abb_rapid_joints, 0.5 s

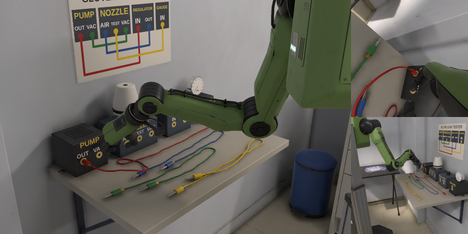R joints 5 21 103 -70 -28, 509 -351 83, 5 -60 -80, 94 30 -17, 14, tips 18 27 106, 17 68 108, 6 44 74, -10 40 66. Torso joints 861. Base. Camera 313 613 570, 3 -93 -37, -100 -3 -1
MoveAbsJ [4.9,20.6,102.8,-70.0,-27.5], vmax, fine, tool0;
g_MoveTo 14.3;
Set_thumb [17.6,26.7,106.2];
Set_index [17.2,68.1,107.7];
Set_middle [6.2,43.8,73.7];
Set_ring [-9.9,40.4,65.5];
Set_torso [860.6];
Set_base [0.0,0.0,0.0];

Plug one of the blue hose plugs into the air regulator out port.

MoveAbsJ [-6.7,30.5,111.5,-76.0,16.5], vmax, fine, tool0;
g_MoveTo 14.6;
Set_thumb [17.4,26.4,105.8];
Set_index [16.6,68.6,108.3];
Set_middle [6.2,43.8,73.8];
Set_ring [-9.9,40.4,65.6];
Set_base [0.2,0.0,0.0];
